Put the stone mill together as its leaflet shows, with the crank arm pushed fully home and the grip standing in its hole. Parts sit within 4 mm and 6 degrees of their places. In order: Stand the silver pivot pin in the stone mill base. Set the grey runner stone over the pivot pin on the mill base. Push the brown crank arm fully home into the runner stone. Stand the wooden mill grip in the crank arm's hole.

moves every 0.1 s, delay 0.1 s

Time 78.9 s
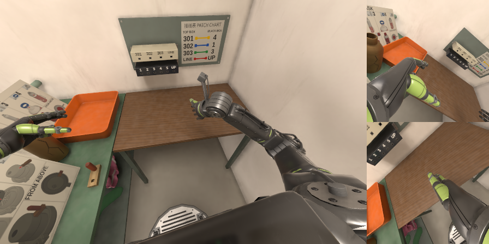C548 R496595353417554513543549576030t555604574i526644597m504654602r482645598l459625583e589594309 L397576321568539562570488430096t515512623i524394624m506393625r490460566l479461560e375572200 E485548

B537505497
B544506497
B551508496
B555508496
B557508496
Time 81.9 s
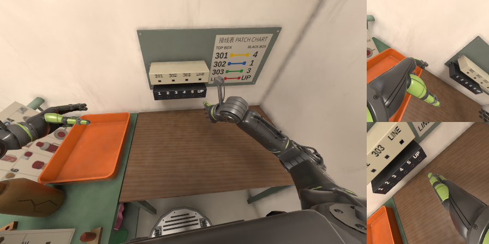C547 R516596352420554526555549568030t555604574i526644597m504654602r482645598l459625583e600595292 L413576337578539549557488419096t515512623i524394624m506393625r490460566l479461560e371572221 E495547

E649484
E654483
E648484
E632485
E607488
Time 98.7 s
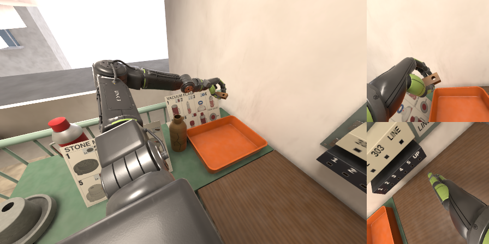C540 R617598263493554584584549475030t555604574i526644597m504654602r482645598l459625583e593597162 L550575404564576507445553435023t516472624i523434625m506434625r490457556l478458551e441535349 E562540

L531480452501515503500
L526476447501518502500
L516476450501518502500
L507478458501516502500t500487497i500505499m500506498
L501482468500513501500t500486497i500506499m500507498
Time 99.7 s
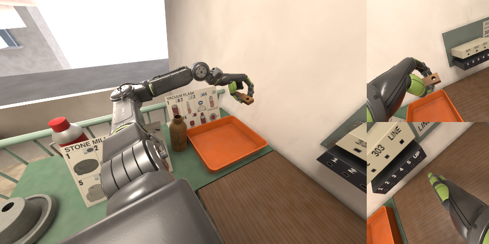C540 R617598263493554584584549475030t555604574i526644597m504654602r482645598l459625583e594597162 L563560368557580480419549467024t515472624i524434625m507434626r490457556l478458551e446556353 E562540

Le501502500
hold
hold
hold
hold
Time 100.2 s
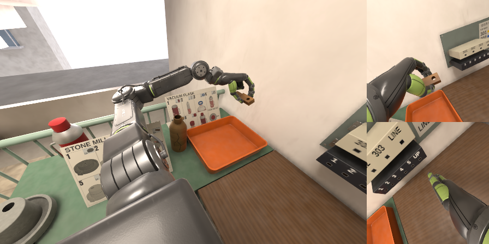C540 R617599263493554584584549475030t555604574i526644597m504654602r482645598l459625583e593597162 L563559367556580479418549469024t515472625i523433625m507434626r490457556l478458551e447558353 E562540

hold
L499498498
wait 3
B495500506
B486501519
L496497497 B474501536
B463500550
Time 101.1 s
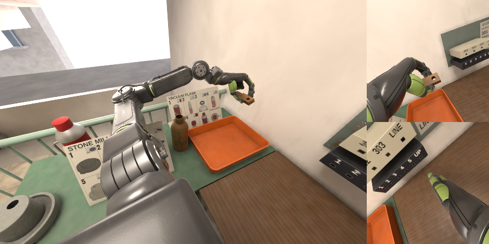C540 R617599263493554584583549475030t555604574i526644597m504654602r482645598l459625583e591597161 L563560367556580479418548469024t515472625i523433625m507434626r490457556l478458551e445557353 E562540

L491498496 B454500560
B448500567
B447500570
B448499570
B452499565
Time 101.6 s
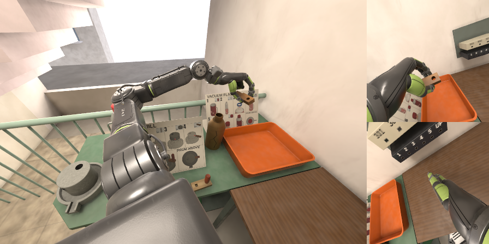C540 R617598263494554584584549475030t555604574i526644597m504654602r482645598l459625583e594597161 L563559366556580479419549469024t515472625i523433625m507434626r490457556l478458551e447557353 E562540

B459500555
B468501543
B478501529
B490500513
B496502508
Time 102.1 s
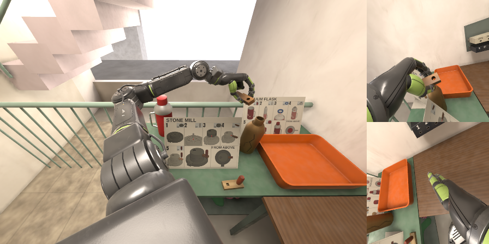C540 R618598263494554584584549475030t555604574i526644597m504654602r482645598l459625583e595597163 L563559367557580479419549469024t515472625i523433625m507434626r490457556l478458551e448557354 E562540

B493506516
B487511531
B480516545
B474520556
B470522564
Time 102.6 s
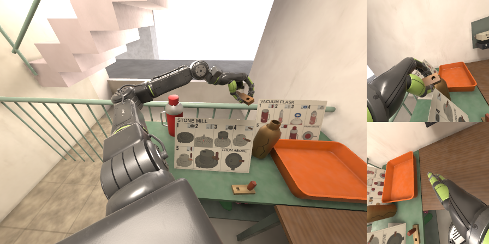C540 R616599263493554584583549475030t555604574i526644597m504654602r482645598l459625583e591597162 L562559367556580479418548469024t515472625i523433625m507434626r490457556l478458551e444557353 E562540

B467524571
B466525573
B466525575
B467524573
B469522567
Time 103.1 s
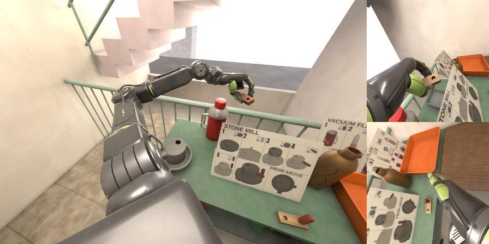C540 R617599263493554584584549475030t555604574i526644597m504654602r482645598l459625583e593597162 L563559367556580479419549469024t515472625i523433625m507434626r490457556l478458551e446557353 E562540

B473520560
B478517551
B482514540
B488509525
B495505512
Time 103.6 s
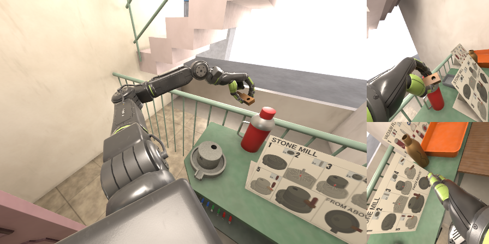C540 R618598263494554584584549475030t555604574i526644597m504654602r482645598l459625583e594597161 L563559366556580479419549469024t515472625i523433625m507434626r490457556l478458551e448557353 E562540

hold
hold
hold
hold
hold
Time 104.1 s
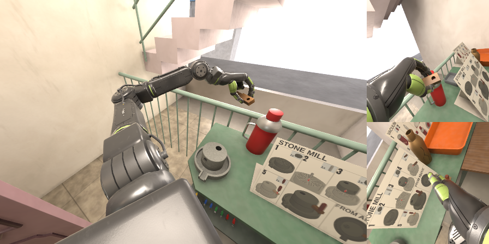C540 R617599263493554584583549475030t555604574i526644597m504654602r482645598l459625583e593597162 L563559367556580479418549469024t515472625i523433625m507434626r490457556l478458551e446557353 E562540

hold
hold
hold
L494506494501504502500e500512499
L486513490502508503500e501527497
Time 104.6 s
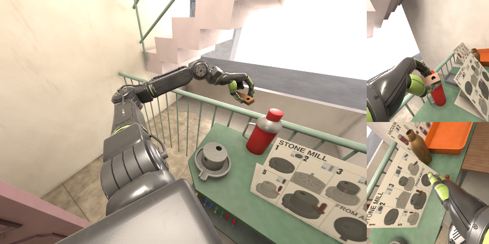C540 R617599263493554584584549475030t555604574i526644597m504654602r482645598l459625583e593597162 L563559367556580479418549469024t515472625i523433625m507434626r490457556l478458551e447559353 E562540

L478522486502512505500
L473527482503516506500t500488497i500505499
L472530480503518507500t501487496i500506498m499507497
L472530479504518507500t501485496m499508497
L472531478504518507500
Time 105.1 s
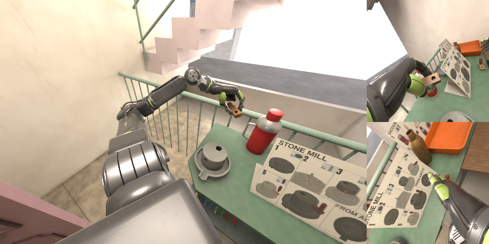C540 R617599263493554584584549475030t555604574i526644597m504654602r482645598l459625583e593597162 L551572359543586471410542490023t515472624i523434625m507434626r490457556l478458551e446575349 E562540

L472531478503518508500
L472531479503518508500
L472531479503519508500
L472531479503519508500
L472531479503518508500e491505493
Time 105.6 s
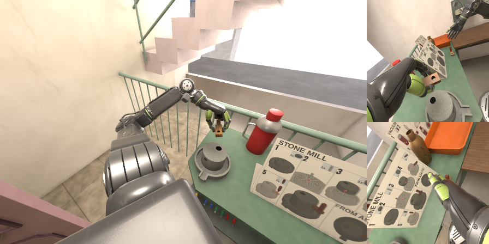C540 R617599263493554584584549475030t555604574i526644597m504654602r482645598l459625583e593597162 L536590348520592465407529523023t515472624i524434625m506434625r490457556l478458551e444585344 E562540

L472531478503518507500e491504493
L472531479503518507500
L473532480504518507500
L475533481504517507500
L479536483503517507500
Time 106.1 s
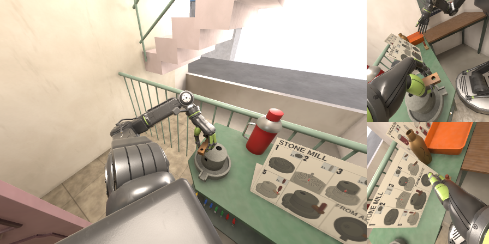C540 R617599263493554584584549475030t555604574i526644597m504654602r482645598l459625583e594597162 L520607338496595468417515554023t515472624i524434625m506434625r490457556l478458551e439588339 E562540

L483539486503516507500
L490542491503515507500
L497543495503513506500
L501535499502510504500
L502525499501507502500
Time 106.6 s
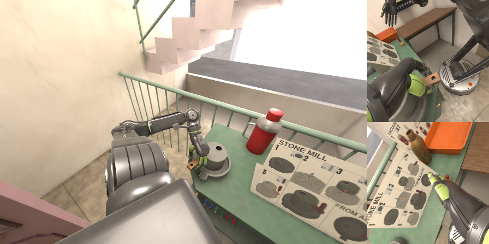C540 R618599263494554584584549475030t555604574i526644597m504654602r482645598l459625583e594597162 L512630332476594477435502576023t515472624i524434625m506434625r490457556l478458551e441590340 E562540

L501512499
Lt501488497i499505499m500506498
Lt501489497i499504499
Lt500490497m500505498
hold
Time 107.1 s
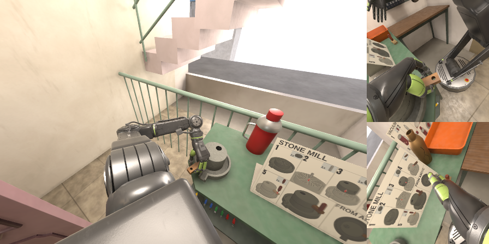C540 R617599263493554584584549475030t555604574i526644597m504654602r482645598l459625583e594597162 L512637332473594479440500580024t515472624i523433625m506434625r490457556l478458551e443591340 E562540

hold
L500499500
hold
L500499499
hold
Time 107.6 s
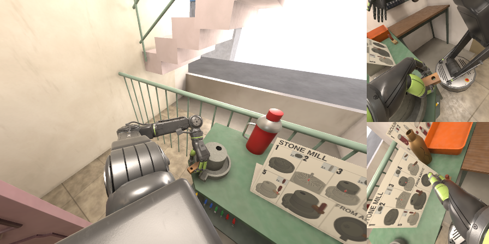C540 R617599263493554584584549475030t555604574i526644597m504654602r482645598l459625583e594597162 L513637332473594479440500580024t515472624i523434625m506434625r490457556l478458551e444592340 E562540

hold
L504498502500501499500
L508498506500502499500
L509498506
L507499505500501499500
L507499504
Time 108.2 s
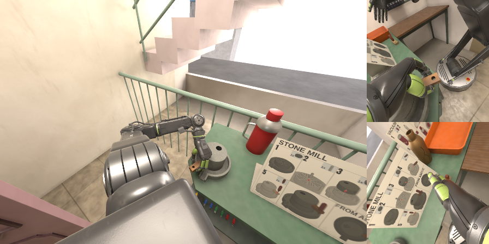C540 R617599263493554584584549475030t555604574i526644597m504654602r482645598l459625583e594597162 L515637334473594479441501581024t515472624i523434625m506434625r490457556l478458551e447592342 E562540

L506499503
hold
L501499500
hold
hold
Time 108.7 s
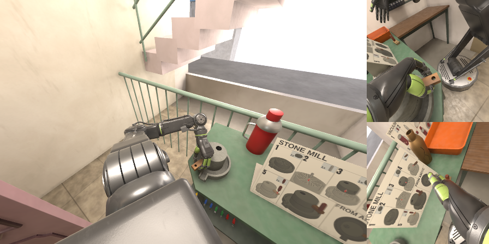C540 R617599263493554584584549475030t555604574i526644597m504654602r482645598l459625583e593597162 L518637336474594479442502581024t515472624i523433625m506434625r490457556l478458551e450593342 E562540

hold
hold
hold
L498499499
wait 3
L507498503t502483495i500508498m499509497r500500501l500500501
L513498508t503473491i499512497m499514495
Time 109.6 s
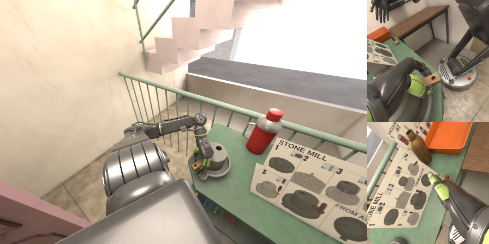C540 R617599263493554584584549475030t555604574i526644597m504654602r482645598l459625583e594597162 L518637336474594479442502581024t515472624i523434625m506434625r490457556l478458551e450593342 E562540

L515499509500499500500t503472490i499513496m499514494
L513499505500496500500i498513496m500514494
L510499498500491500500r500500499l501500499
L509499494501486500500t502470489i498514496m499515494
L511499491500482500500t502466486i498515495m499516493
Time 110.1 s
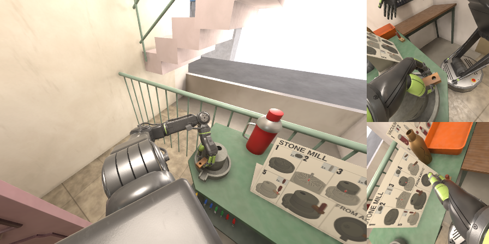C540 R617598263493554584584549475030t555604574i526644597m504654602r482645598l459625583e594597162 L524637339475594477435501576022t516472624i523435625m507435625r490457556l478458551e455595343 E562540

L513499490500480499500t503462483i498517494m499518492
L514499490500480499500t503460482
L514499490500480499500
L515499491500479499500
L515499493500479499500
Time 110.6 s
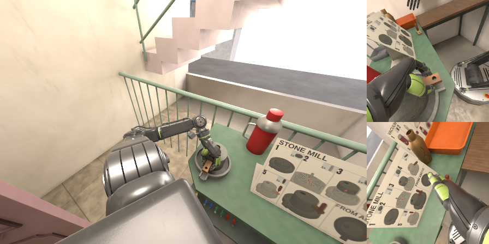C540 R618599263493554584584549475030t555604574i526644597m504654602r482645598l459625583e594597162 L531637334485594470413501549022t516472624i524435625m508436625r490457556l478458551e449597339 E562540

L515498494500480499500
L516498495500480500500
L516499496500480500500
L516498497500480499500
L516498499501480499500
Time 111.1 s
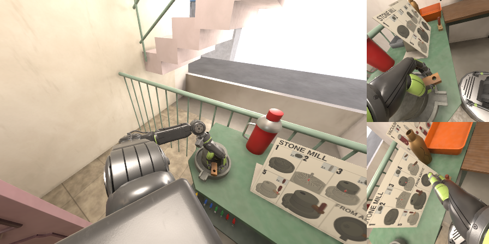C540 R618599263493554584584549475030t555604574i526644597m504654602r482645598l459625583e594597162 L538637332496594466401501514022t516472625i524436625m508436625r490457556l478458551e446600335 E562540

L516499500501480499500
L516498501500479499500
L516498502500480499500
L516499504500480499500
L516499505501480499500
